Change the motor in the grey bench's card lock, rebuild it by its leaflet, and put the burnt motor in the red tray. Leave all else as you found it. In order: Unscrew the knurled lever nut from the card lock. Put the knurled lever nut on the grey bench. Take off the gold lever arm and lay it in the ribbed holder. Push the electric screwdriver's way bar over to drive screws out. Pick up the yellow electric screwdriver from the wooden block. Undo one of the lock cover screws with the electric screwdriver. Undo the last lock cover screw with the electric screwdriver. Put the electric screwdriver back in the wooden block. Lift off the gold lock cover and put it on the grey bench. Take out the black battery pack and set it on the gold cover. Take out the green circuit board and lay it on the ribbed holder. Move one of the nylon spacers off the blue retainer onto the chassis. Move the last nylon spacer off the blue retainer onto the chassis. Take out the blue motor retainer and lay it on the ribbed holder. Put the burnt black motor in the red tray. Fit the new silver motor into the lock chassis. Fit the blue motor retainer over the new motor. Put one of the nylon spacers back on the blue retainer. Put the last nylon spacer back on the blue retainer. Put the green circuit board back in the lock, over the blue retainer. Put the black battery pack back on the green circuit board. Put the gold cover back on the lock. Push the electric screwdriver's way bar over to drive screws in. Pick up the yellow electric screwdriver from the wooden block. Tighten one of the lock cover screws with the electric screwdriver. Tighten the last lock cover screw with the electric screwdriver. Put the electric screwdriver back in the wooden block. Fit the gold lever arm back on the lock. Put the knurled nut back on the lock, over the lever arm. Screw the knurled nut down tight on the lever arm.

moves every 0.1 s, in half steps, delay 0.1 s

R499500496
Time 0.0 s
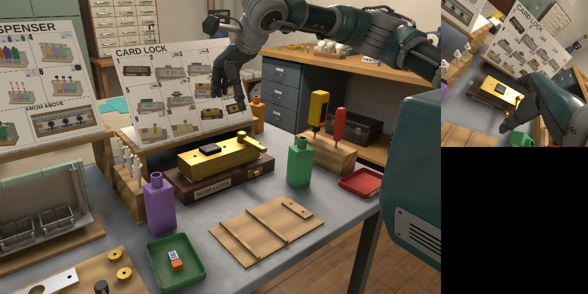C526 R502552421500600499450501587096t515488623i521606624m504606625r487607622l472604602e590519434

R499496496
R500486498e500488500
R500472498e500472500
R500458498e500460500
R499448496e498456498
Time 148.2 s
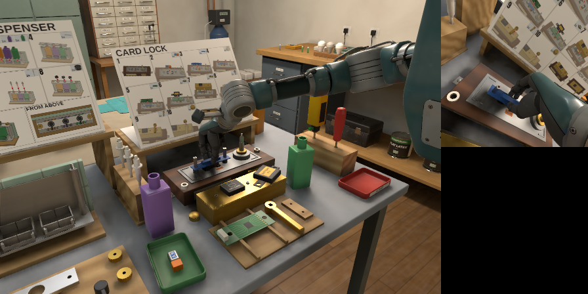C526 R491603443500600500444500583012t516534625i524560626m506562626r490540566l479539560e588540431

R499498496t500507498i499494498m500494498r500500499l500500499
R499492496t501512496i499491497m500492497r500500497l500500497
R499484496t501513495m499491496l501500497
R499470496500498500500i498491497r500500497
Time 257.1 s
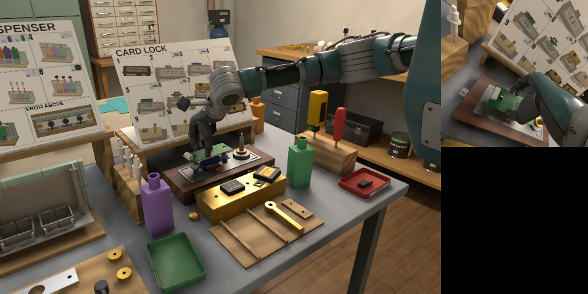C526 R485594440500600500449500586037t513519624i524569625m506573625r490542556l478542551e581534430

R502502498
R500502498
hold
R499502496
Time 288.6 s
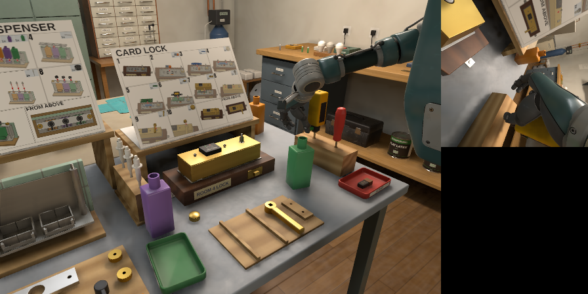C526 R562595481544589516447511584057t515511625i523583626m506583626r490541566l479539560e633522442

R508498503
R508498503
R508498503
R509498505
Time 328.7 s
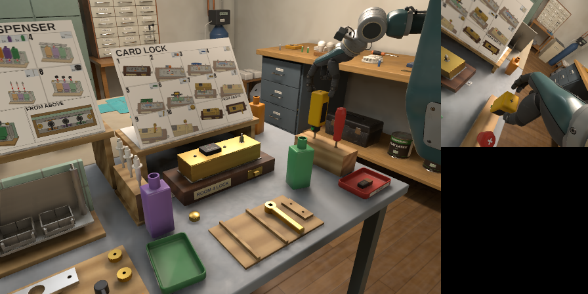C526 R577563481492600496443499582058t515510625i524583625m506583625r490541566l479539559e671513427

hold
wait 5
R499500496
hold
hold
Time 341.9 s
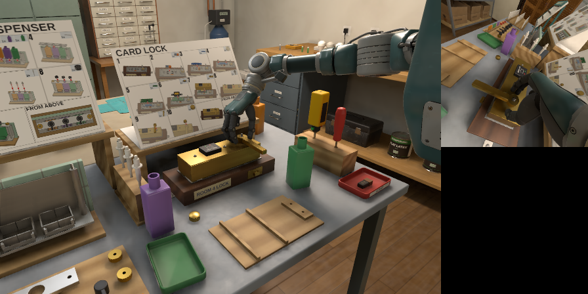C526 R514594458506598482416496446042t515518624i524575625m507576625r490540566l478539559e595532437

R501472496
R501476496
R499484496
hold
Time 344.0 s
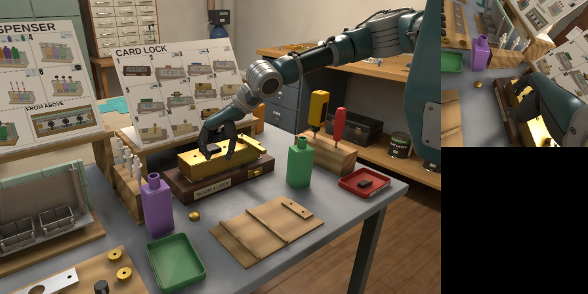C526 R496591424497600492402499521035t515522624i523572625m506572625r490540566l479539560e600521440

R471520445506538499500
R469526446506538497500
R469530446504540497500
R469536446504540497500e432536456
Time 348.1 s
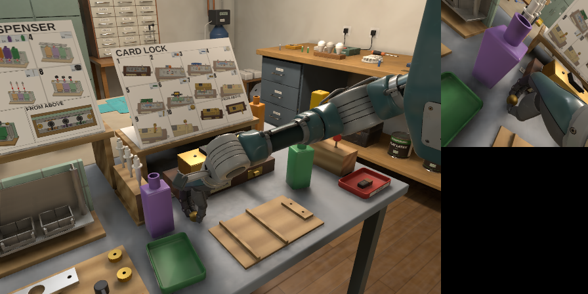C526 R482619399500600500437500578018t515530624i524563625m506564625r490540560l479540554e576558412

R500490498
R500480498
R502470500r499501499l500501498
R502466500
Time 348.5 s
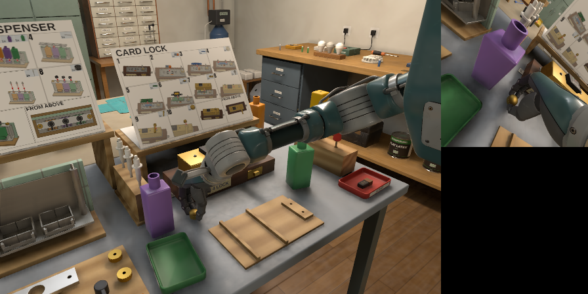C526 R482616399500600500437500578018t515530624i524563625m506564625r490541557l479541552e575558412

R502476500
R500490498r500501499
hold
hold
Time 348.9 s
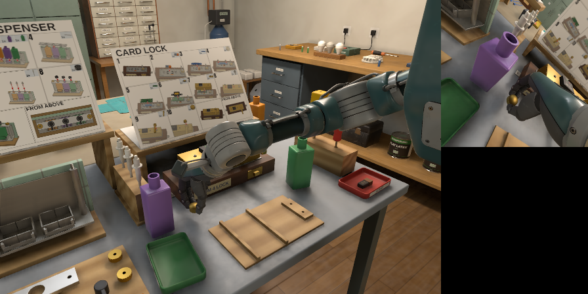C526 R482613399500600500437500578018t515530624i524563625m506564625r490542556l478541551e576556414

Re497492504
R501500496e486468516
Re477442525
R502500498e471428526
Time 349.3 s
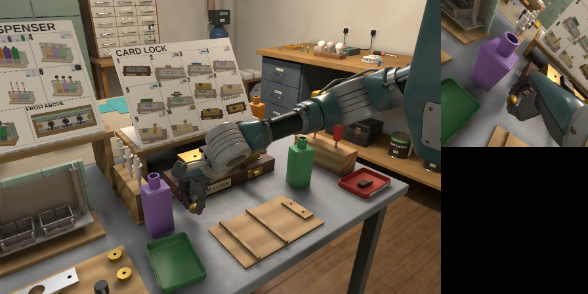C526 R482613399500600500437500578018t515530624i524563625m506564625r490542556l478542551e574554415

R502500500500500498500e469420522
R504500499e466422515
R504500499e465422507
Re464420499
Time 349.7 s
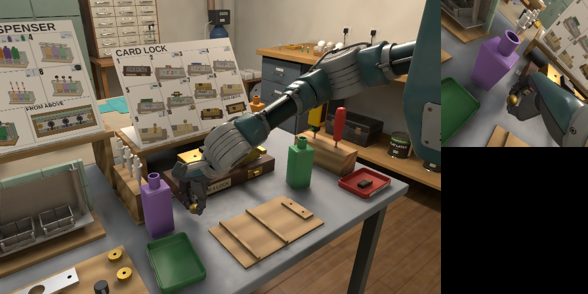C526 R482613399500600500437500578018t515530624i524563625m506564625r490542556l478542551e568538419

R502500500e460420489
R502498500500502498500e470440488
R502498500e487470494
hold
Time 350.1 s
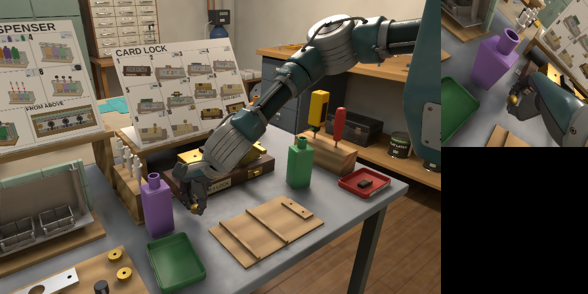C526 R482613399500600500438500578018t515530624i524563625m506564625r490542556l478542551e561523418

hold
R504486501500490500500e514500514
R507472507500480500500e532500530
R513460521500472500500e552498546
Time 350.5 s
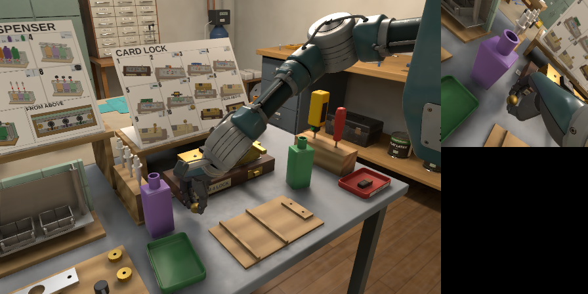C526 R482611400500600500434500575018t515530624i524563625m506564625r490542556l478542551e561522419

R518460530500466500500e561492550
R523464535500462500500
R523468537498460502500
R523470537498460502500
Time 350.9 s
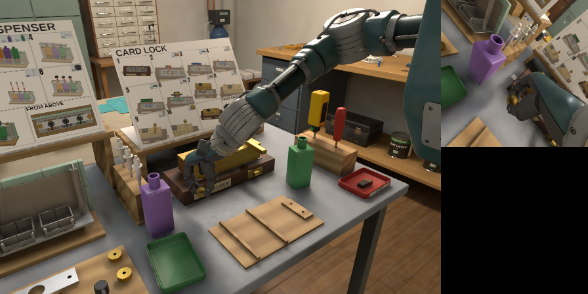C526 R486603406500600500418500557018t515530624i524563625m506564625r490542556l478542551e572520428

R523474535500460500500e551474532
R521476534500460500500e550484528
R521478536498462500500e548486524
R521480536498462500500e547488522
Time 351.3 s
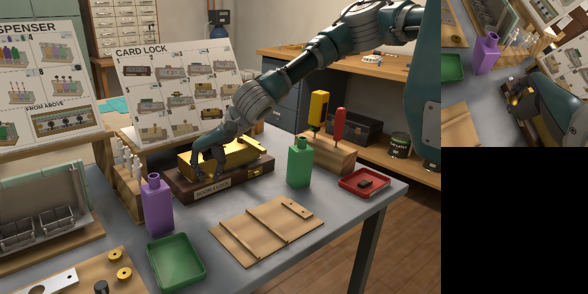C526 R491598414500600500405500531018t515530624i524563625m506564625r490542556l478542551e583514435

R521480536500460500500e539480517
R521484534500460500500
R521480534500460500500
R519482534500460500500t500515495i498491497m501493498r500501500
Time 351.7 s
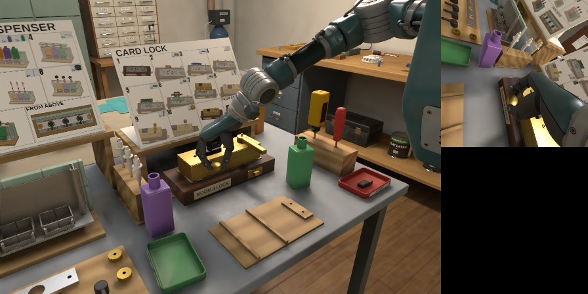C526 R495595422500600500400500504018t515530624i524563625m506564625r490542556l478542551e591510439

R519482536500460500500
R519484534500460502500
R520484532500460502500
R520484532500458500500
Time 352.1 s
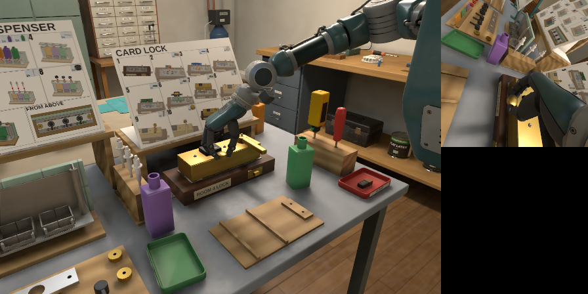C526 R499591430500600500403500476018t514530624i523563625m507564625r490543556l478542551e598511441

R518484532500458500500
R519484534502460500500
R521484536502460500500e496516497
R521484538500460500500
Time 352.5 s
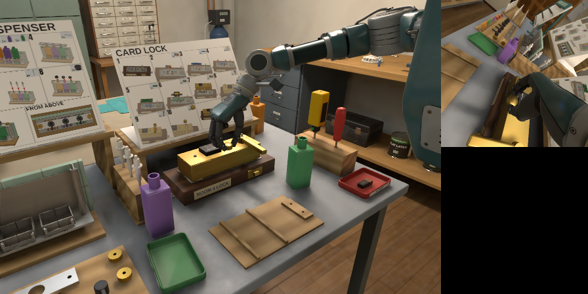C526 R504588437500600500414500449018t514530624i523562625m507564625r490543556l478542551e602519441

R519484538500460500500t503515496i499492498
R521486538502460500500
R521482540502460500500
R524484543500460500500
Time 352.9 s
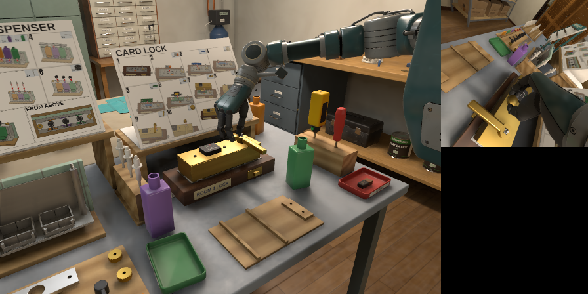C526 R508585445500600500432500427019t515530624i523563625m507564625r490543556l478542551e599522440

R524486545500460498500
R526494547502462498500
R524500543502466500500
R516514526502476500500
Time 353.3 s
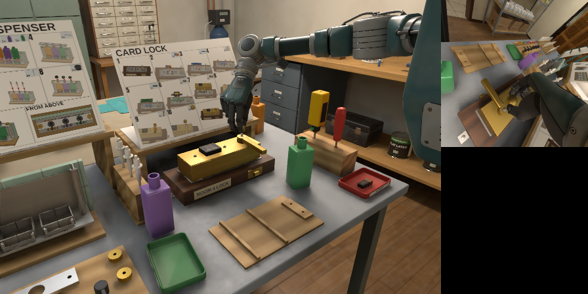C526 R514583455500600499454499411019t515530624i523563625m507564625r490543556l478542551e591522438

R507522509502486498500
R502518500
hold
hold
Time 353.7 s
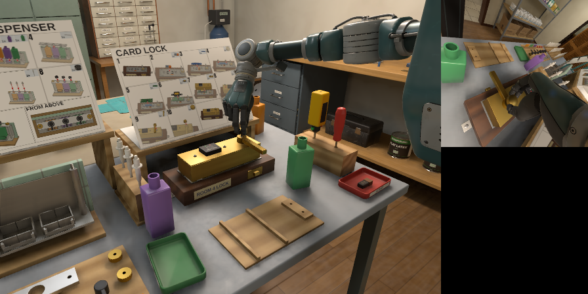C526 R515587458500600500462500407019t515530624i523563625m507564625r490543556l478542551e585524435

hold
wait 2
R499496494
hold
hold
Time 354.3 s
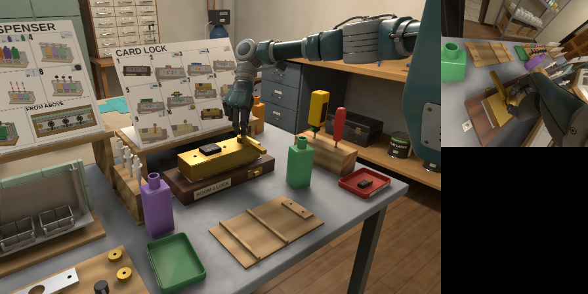C526 R515587458500600500462500407019t515530624i523563625m507564625r490543556l478542551e585524434

hold
hold
R500500498
R498502498
R498504498
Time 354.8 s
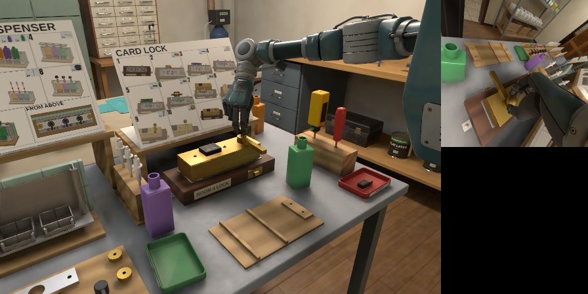C526 R515587458500600500462500407019t515530624i523563625m507564625r490543556l478542551e584524434

hold
R499502496
R501502494
R501502494
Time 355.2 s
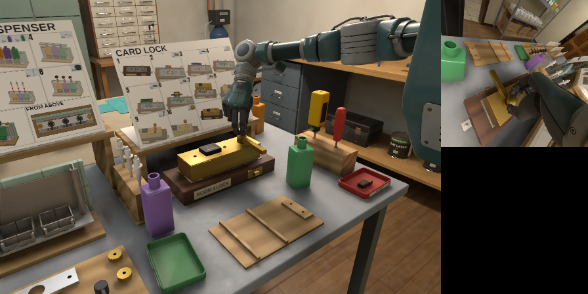C526 R515588458500600500462500407019t515530624i523563625m507564625r490543556l478542551e583524434

R501502496t503515495m499492497
R499502496
R499502496
R501502496
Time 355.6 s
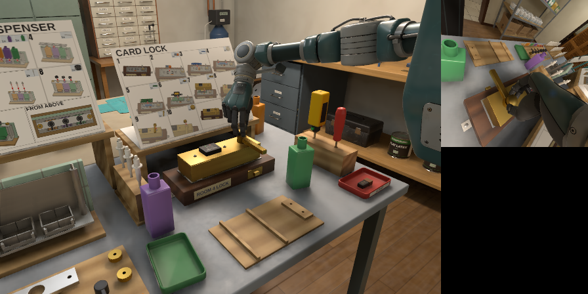C526 R515588458500600500462500407018t516530624i524563625m506564625r490543556l478542551e583525434

R501502496
hold
hold
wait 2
R501500496500516500500e519496510
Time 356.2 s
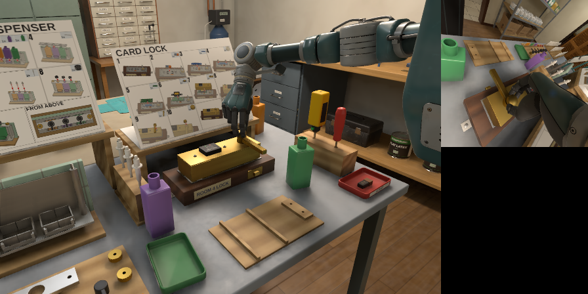C526 R514589458500600500462500407018t516530624i523563625m506564625r490543556l478542551e582525433

R501500496500534500500t500515496m500493497
R501500496500564500500
R501500496502588500500e612492538
R503500496502602502500
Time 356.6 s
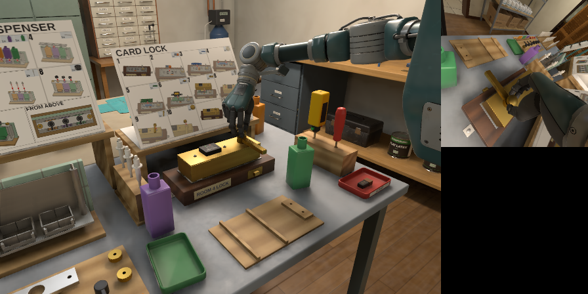C526 R514589458501600500442500419018t515529624i523562625m506563625r490543556l478542551e593524438

R501502496500606502500e598462521
R501502496498594502500
R501502496500576500500t504515496e531444508
R503504496500564500500e509436505
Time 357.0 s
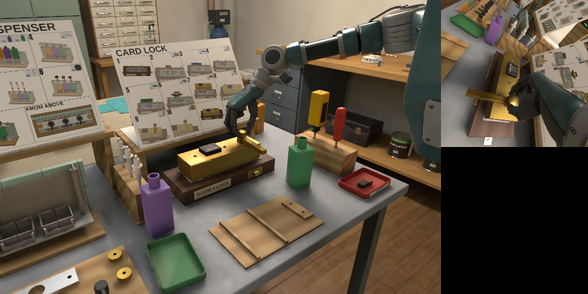C526 R514589459500600500403500476018t514530624i523562625m506565625r490543556l478542551e612517443

R503504496500560500500
R505504495500554500500
R505504495500550498500e479452495
R505504493500550498500e488486498
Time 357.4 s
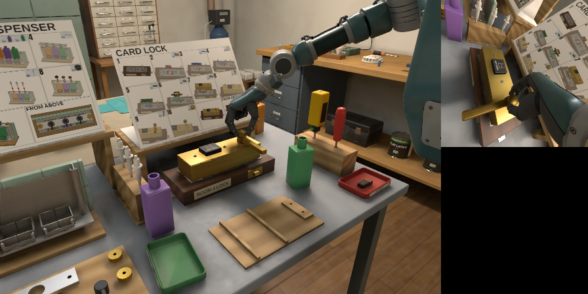C526 R514589459499600500402499518018t515531624i524563625m506565625r490543556l478542551e611503443

R503504494500550498500e502520502
R503504496502540498500t503512496i498490496m499490496
R503504496502522498500
R503504496
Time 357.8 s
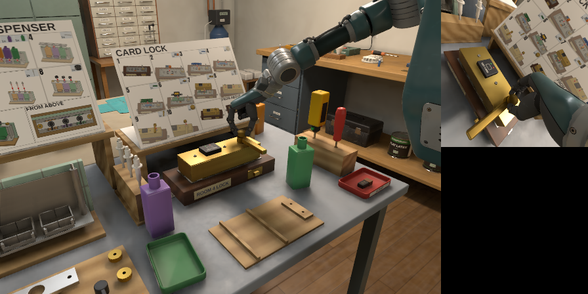C526 R514588459499600500413500549018t515532624i524564625m506566625r490543556l478542551e611503443

R503502496500502498500
hold
hold
R499498496500500500500
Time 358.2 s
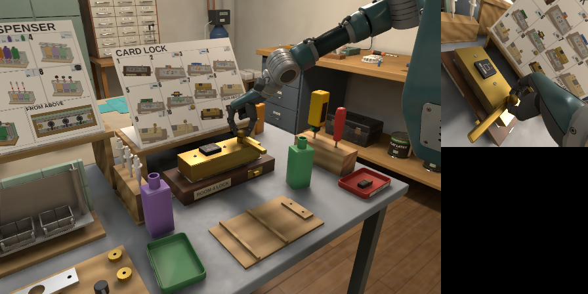C526 R514589459499600500414500552018t516531624i523564625m506565625r490543556l478542551e611503443

hold
hold
hold
R499498496
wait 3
Rt501509498i499492498m500493498
Rt500503499i500497499m500498499
Rt500499500i500501500m500501500
Rt500499500i500501500m500501500
Rt500498500i500502500m500502500
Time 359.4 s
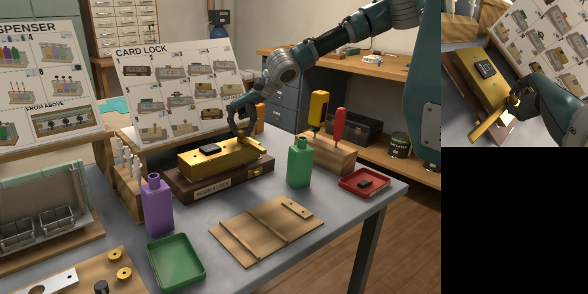C526 R514588459499600499414500552021t515530624i523565625m506566625r490543556l478542551e611503443

Rt500498500i500502500m500502500
Rt500494500i500505500m500505500r500499501l500499501
Rt500494500i500505500m500505500r500500503l501497503
Rm500503500r500498506l501498505
Rt500497500r500499503
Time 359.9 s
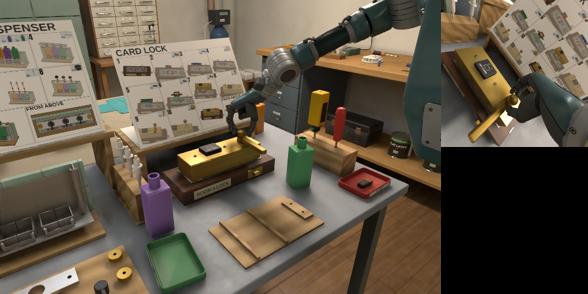C526 R514588459499600500414500552031t515525624i523570625m506571625r490542557l478540552e611503443

R498500498m501500500r500497504
R491500505r500499505l500500502
R483500510
R478500503r500500502l500500502
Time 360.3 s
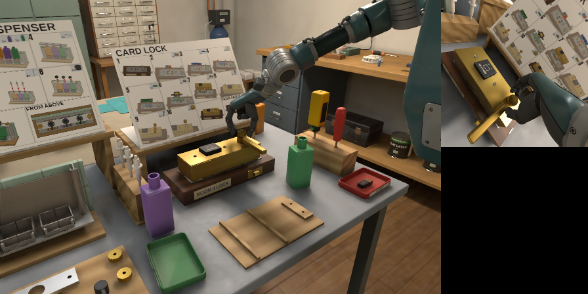C526 R514589459499600499414500552035t515522624i524572625m506572625r490540563l479539556e610503443

R475500493r500500501l500500502
R473500493t500503500
R474498499502500500500t501506500l500500502
R477498507t501509500
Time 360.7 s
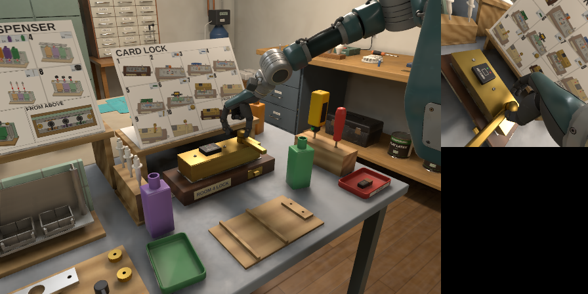C526 R509589460500600499414500552042t514514624i524572625m507572625r490540566l478539559e606504442

R480498515t500512499
R489498524t498515499
R500498528t495516498
R512498527t492512498
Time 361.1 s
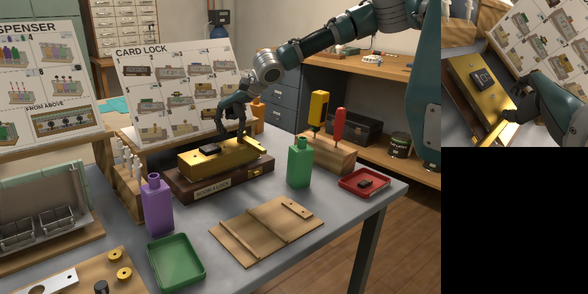C526 R505589461500600499414500551039t521518625i524572625m507572625r490540566l478539560e602505441

R523500521t489507499
R527500509t490500500e516490502
R528500496t494494501e514490502
R520498485t497490501e514494502
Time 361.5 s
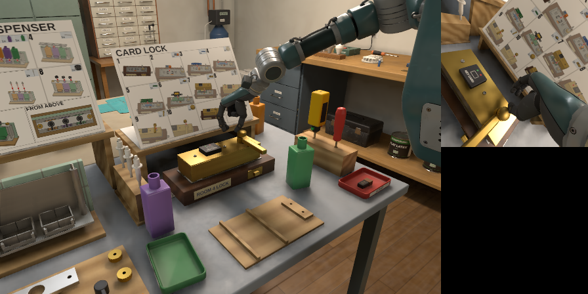C526 R508589466500600500414500552023t513534622i524572625m507572625r490540566l478539560e605505442

R515498478t500489502e512498502
R507500475t502490502e504500501
R498500472t505492502e498502500
R489500475t507494501e488506500
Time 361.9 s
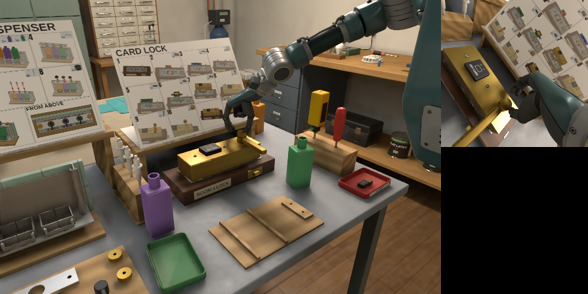C526 R512589463500600500414500552033t508524624i524572625m507572625r490540566l478539560e608503442

R481498480t507498500
R476498489t507501500
R473498495t506505500
R477498507t505508500
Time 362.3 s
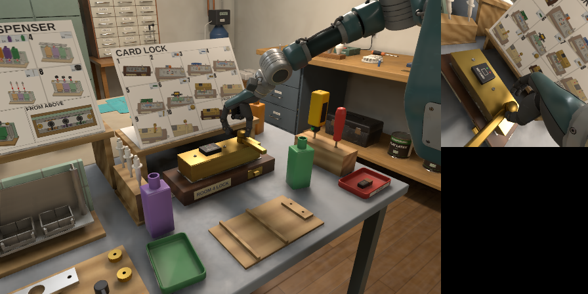C526 R509589460500600500414500551044t513513625i524572625m507572625r490540566l478539560e605504442

R482498514t503511499
R489498522t500513499
R499498526t496514498
R510498527t493511498
